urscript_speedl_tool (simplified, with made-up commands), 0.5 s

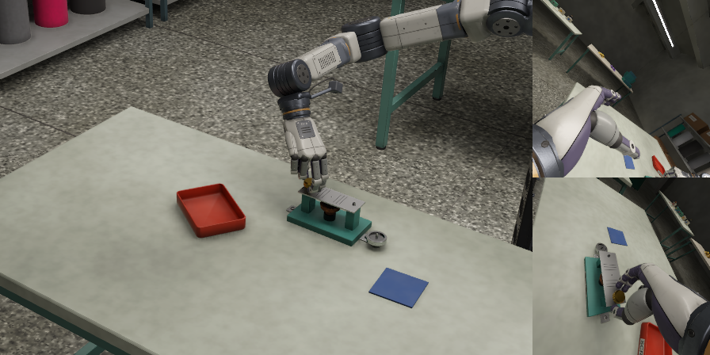R 132 993 1606, 0 100 1, 36 1 -93, 33, tips 15 23 124, 24 71 125, 6 71 125, -10 41 63, -21 39 59. L 731 798 1219, -95 0 30, 30 7 95, 96, tips 15 12 123, 21 -106 124, 4 -106 125, -13 -107 122, -28 -104 102. Base. Camera 1082, 2 52 85, 100 -4 0

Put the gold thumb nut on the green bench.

right: speedl(in_tool([0.000, 0.001, -0.002, 0.00, -0.01, 1.79]), a=5)
right: rq_move(165)
right: set_thumb([0.000, 0.000, 0.000])
right: set_index([0.000, 0.000, 0.000])
right: set_middle([0.000, 0.000, 0.000])
right: set_ring([0.000, -0.002, 0.005])
right: set_little([0.000, 0.000, 0.000])
left: speedl(in_tool([0.000, 0.000, 0.000, 0.00, 0.00, 0.00]), a=5)
left: rq_move(0)
left: set_thumb([0.000, 0.000, 0.000])
left: set_index([0.000, 0.000, 0.000])
left: set_middle([0.000, 0.000, 0.000])
left: set_ring([0.000, 0.000, 0.000])
left: set_little([0.000, 0.000, 0.000])
set_base([0.000, 0.000, 0.000])
